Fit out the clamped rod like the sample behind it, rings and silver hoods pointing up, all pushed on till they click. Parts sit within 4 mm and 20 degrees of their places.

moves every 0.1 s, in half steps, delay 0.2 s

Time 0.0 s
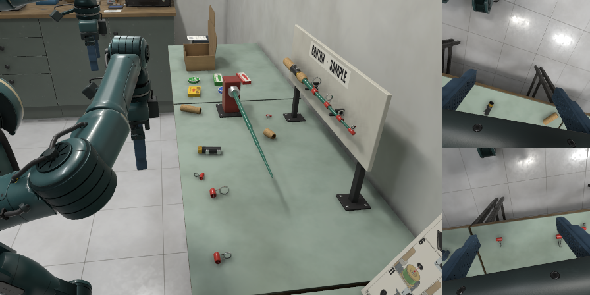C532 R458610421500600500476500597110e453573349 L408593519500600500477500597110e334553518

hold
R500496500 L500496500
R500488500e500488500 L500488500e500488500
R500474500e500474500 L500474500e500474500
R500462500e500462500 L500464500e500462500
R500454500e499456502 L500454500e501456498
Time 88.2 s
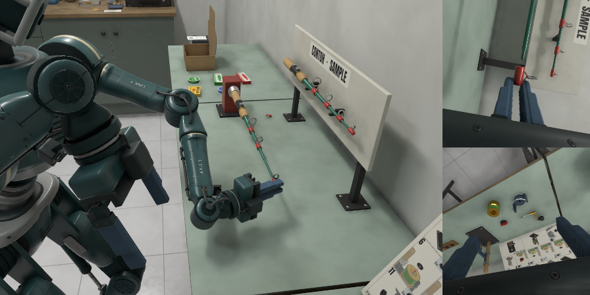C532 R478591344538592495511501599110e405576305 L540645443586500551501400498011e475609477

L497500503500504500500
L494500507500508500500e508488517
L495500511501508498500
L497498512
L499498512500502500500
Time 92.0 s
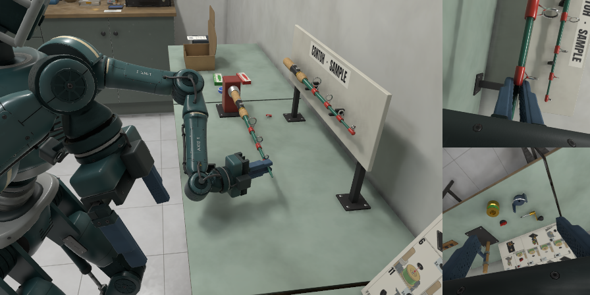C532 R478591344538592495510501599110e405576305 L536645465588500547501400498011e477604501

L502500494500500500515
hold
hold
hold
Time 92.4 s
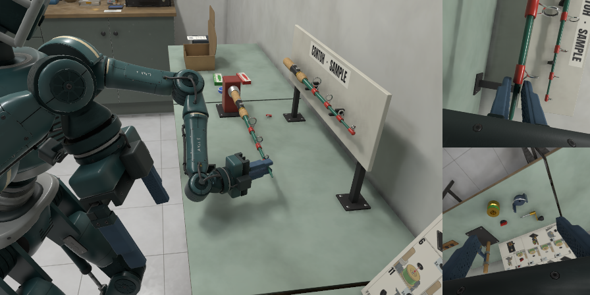C532 R478591344538592495511501599110e405576305 L536645464588500547501400498020e477604500

L496500499
L478500491499502502500e502494494
L459500484498504506503
L459498498495512517500
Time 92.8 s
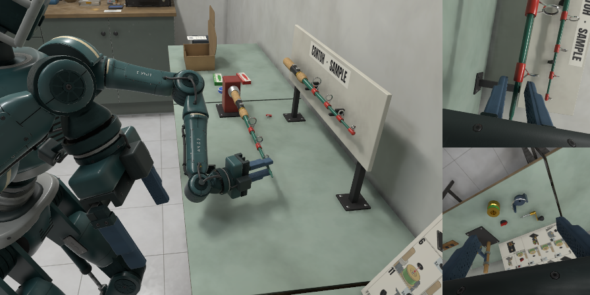C532 R478591344538592495511501599110e405576305 L535645464588500547501400498026e478604500

L467498520491522531500
L477498531487528536500
L478496533487530536505
L478492539490532535500
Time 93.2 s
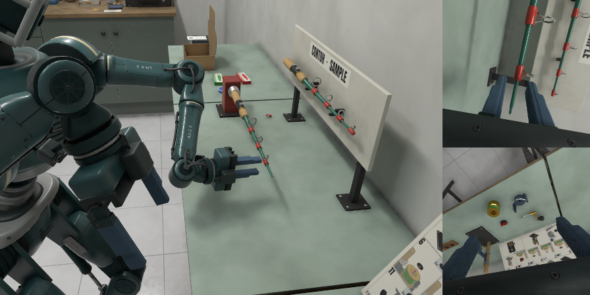C532 R478591344538592495511501599110e405576305 L527645465592517535517402502029e477599507

L477486550496532534503
L481478574511522532500e438438605
L485468594527512529500e435438587
L491462602538504528500
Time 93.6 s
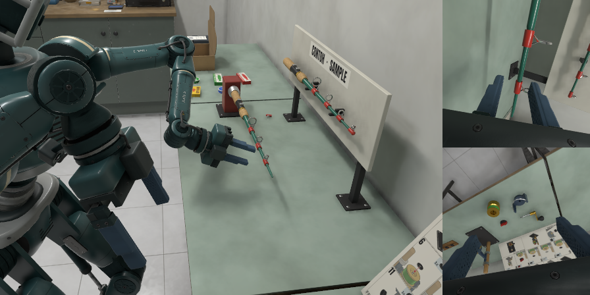C532 R478591344538592495511501599110e405576305 L522642475590542513542409499037e469588532

L493462602543498525505e443472559
L494462600543496525500e449484548
L495464594539496524500e453480539
L495470574530498517500
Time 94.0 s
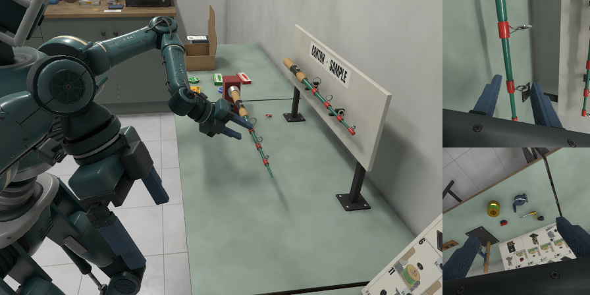C532 R478591344538592495511501599110e405576305 L520634496580554524559424474042e455578548

L496480551521498512500
L499490527
L500496506504500501500
hold
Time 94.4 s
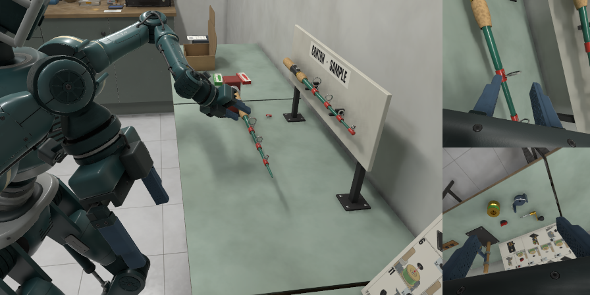C532 R478591344538592495511501599110e405576305 L519629511573558536568438462042e447575555

L501500498
B501501501
B508504508
B520511522
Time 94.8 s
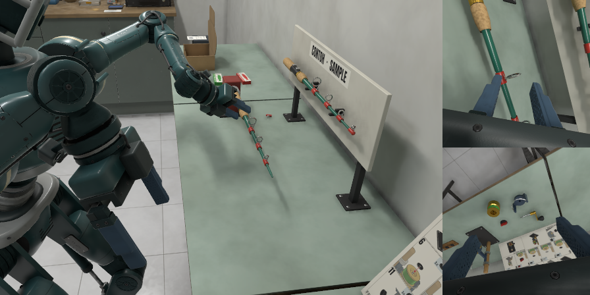C532 R478591344538592495511501599110e405576305 L519628511573558536568438461042e447575555

B532519537
B542526548
B547529553
B546528553
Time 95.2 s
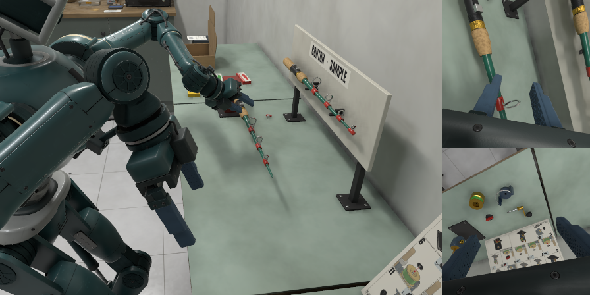C532 R496591356539592499503500600110e421576310 L523628526570558542571438466042e448575562

B541525547
L498498499 B531519536
B518511521
hold
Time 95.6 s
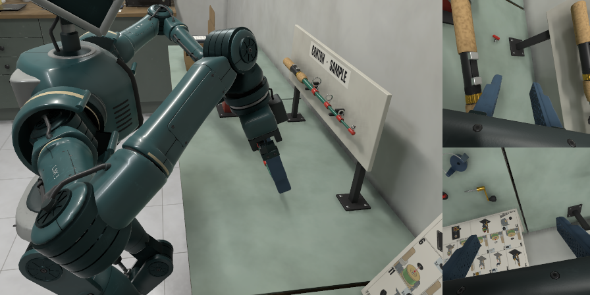C532 R527591385538592504488501599110e462576328 L529629557563558552576438478042e448575581

hold
hold
hold
hold
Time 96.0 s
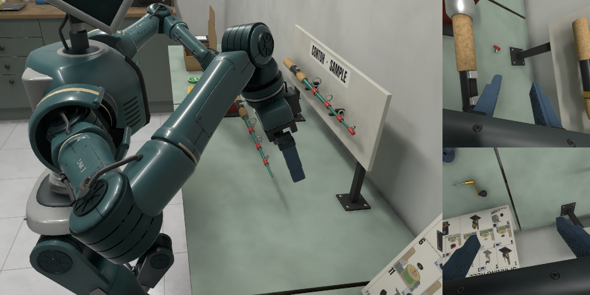C532 R531591389538592505485501599110e471576333 L528628561562558554576438479042e447575586

hold
hold
L514508517500500513500
L528518533498500529500
L542532550497500541500
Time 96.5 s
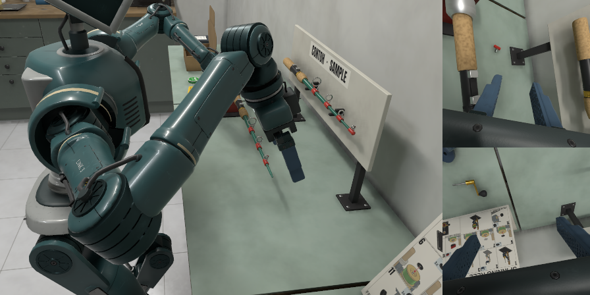C532 R531591389538592505485501599110e470576333 L528628561562558554576438479042e447575586

L551546561496500549500
L554566566496500551500
L552580565494502548500
L547590560494502542500
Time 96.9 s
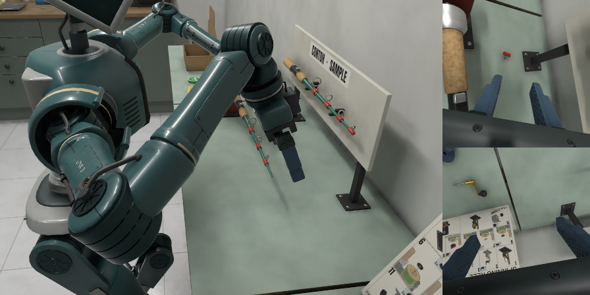C532 R531591389538592505485501599110e470576333 L537635571542574552590462481042e454573582

L543590552494502536500
L533576539497502526500e561542453
L521552527499500516500
L510526515500500508500
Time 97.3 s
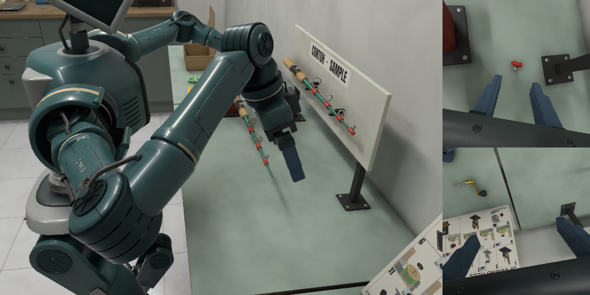C532 R531591389538592505485501599110e470576333 L547654584516586548598492481042e470580573

hold
hold
L500500500
L501502502
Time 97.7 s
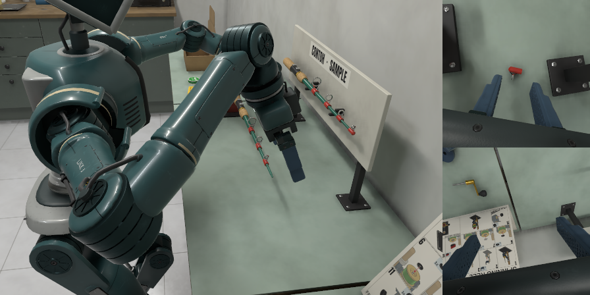C532 R531591389538592505485501599110e470576333 L550661588509588547598500480042e476585568

L502514515
L503528526500500500497
L503538532
L504540530
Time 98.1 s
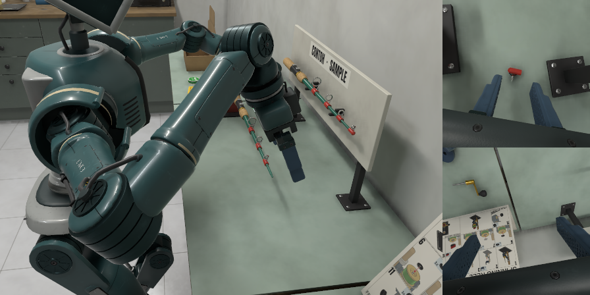C532 R531591389538592505485501599110e470576333 L551662589510588547598500480042e476586568

L504534522
L502524513
L502510507
hold
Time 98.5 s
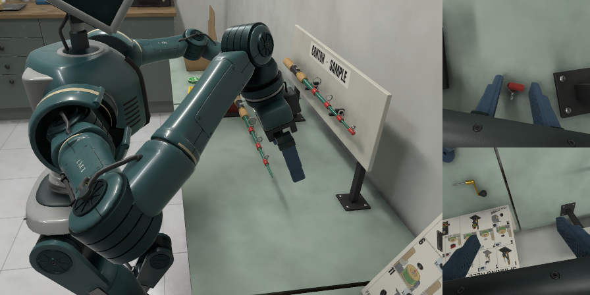C532 R531591389538592505485501599110e470576333 L551670595509588547598500480039e477592566

L500502500
hold
L500502500500500500497
L500500500
L501500498500498500500
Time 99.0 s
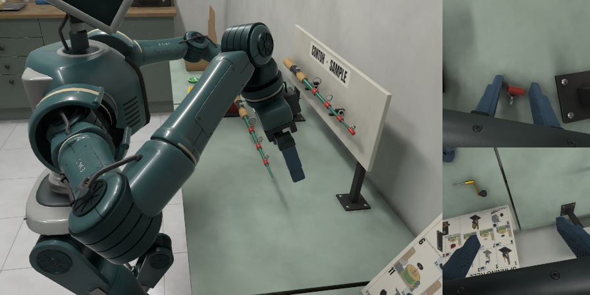C532 R531591389538592505485501599110e470576333 L551671596510588547598500480038e478593566

L501500498500498500497
hold
L500500500500500500497
hold
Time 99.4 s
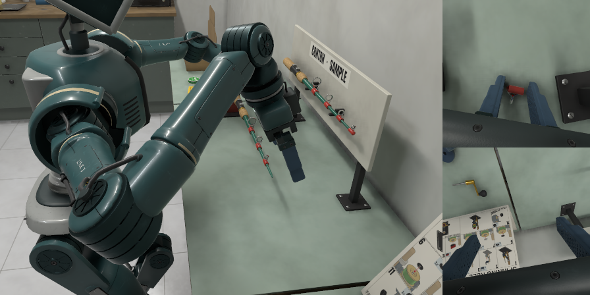C532 R531591389538592505485501599110e470576333 L551671596509588547598500481033e478593565

L500500500500500500497
hold
L500500500500500500497
hold
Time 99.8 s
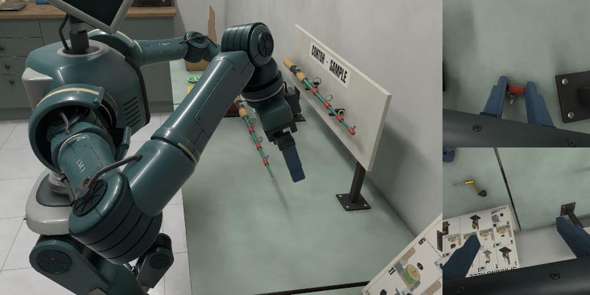C532 R531591389538592505485501599110e470576333 L551671596509588547598500481027e478593565

L500500500500500500497
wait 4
L496476491500500500496
L490448483
L477418485498496499500e473442530
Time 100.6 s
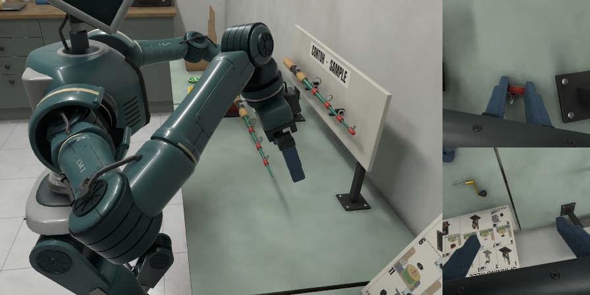C532 R531591389538592505485501599110e470576333 L551671596509588547598500481023e478593565

L465402490498492499500e463432533
L458396488498490501500
L454398478498490501500
L450412456496486501500
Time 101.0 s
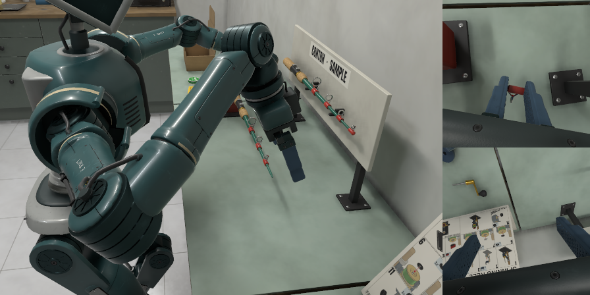C532 R531591389538592505485501599110e470576333 L546653592508588547599499485023e472582571

L444432434496482501500
L442460412496478501500e482468503
L444484400496478501500e497476495
L445496395497478503500e507484490
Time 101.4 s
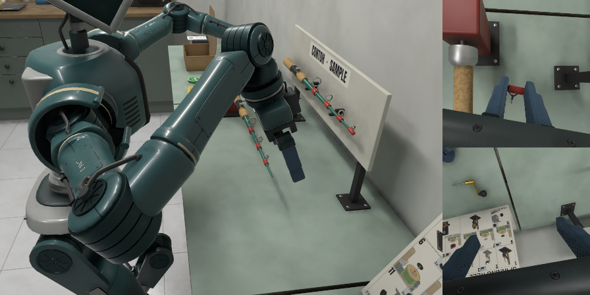C532 R531591389538592505485501599110e470576333 L535635581504589545600498495023e463572577

L445500395497478503500e515488486
L446502393496478501500e518488482
L446502393496478501500
L444502392498476501500
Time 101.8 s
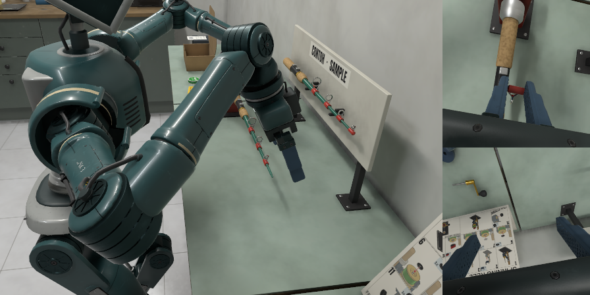C532 R531591389538592505485501599110e470576333 L523634559496590543599499511023e463568575

L446502393498476501500
L446502393498478501500e539488457
L446502393499478504500e541486452
L446502393499478504500e543488446
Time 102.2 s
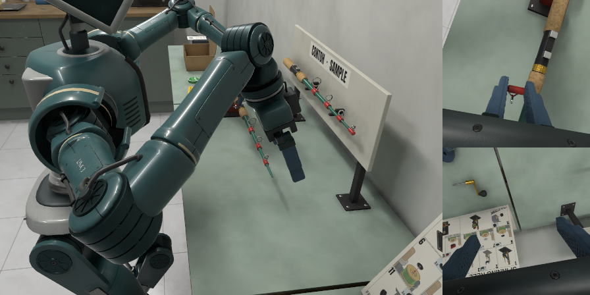C532 R531591389538592505485501599110e470576333 L511634536489591541596499528023e469566570

L446504393499476502500
L446514393499474502500
L448530399499472504500
L459560419501468504500e544528440
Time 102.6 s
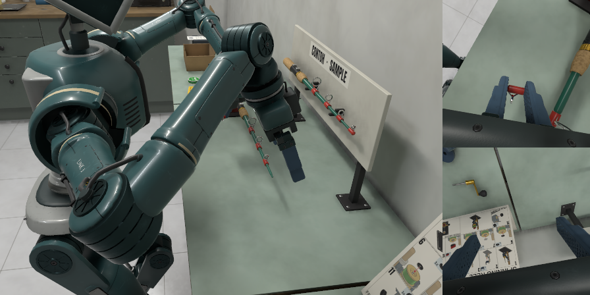C532 R531591389538592505485501599110e470576333 L500634513481590539590500544023e478563558

L471590444503466503500e539544451
L482606470503466503500e532562468
L491604487503470503500e522562481
L497584497501478502500
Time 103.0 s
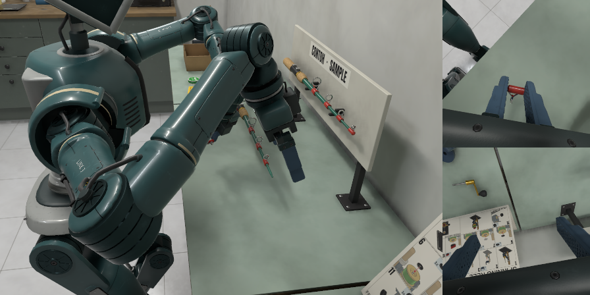C532 R531591389538592505485501599110e470576333 L491649498470589535577501564023e488569545

L500558500502486501500
L500528500
L500508500500498500500
hold
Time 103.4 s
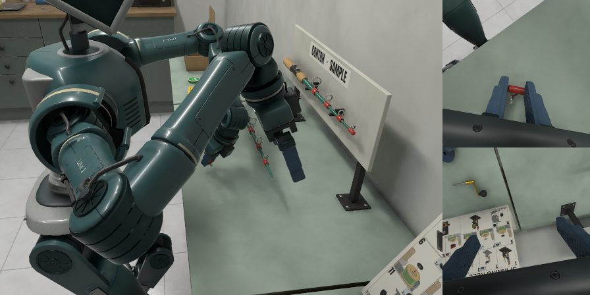C532 R531591389538592505485501599110e470576333 L491665497463587532567501575023e491580542

hold
L500510500
L500522500
L501526498
L501522498500500500517
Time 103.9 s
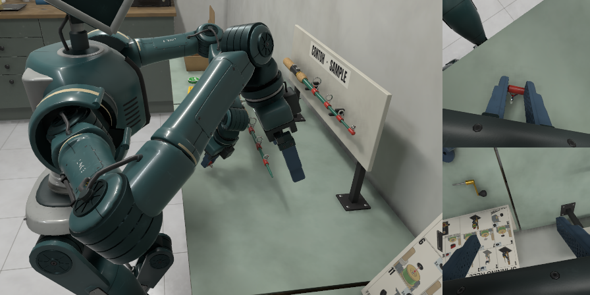C532 R531591389538592505485501599110e470576333 L491666497463587532566501575023e492582542

L500512500
L500504500
hold
L501496498
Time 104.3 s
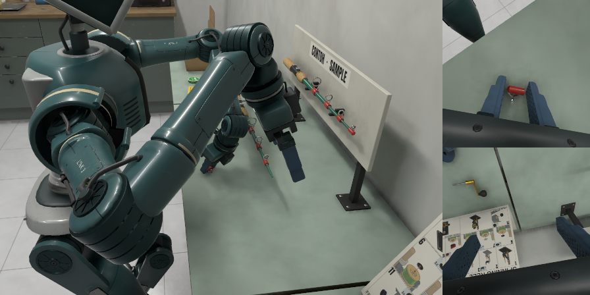C532 R531591389538592505485501599110e470576333 L491671497463587532566501575035e492585541

L506474493
L511454491498504499500
L510460493489518501500
L509476498479534502497
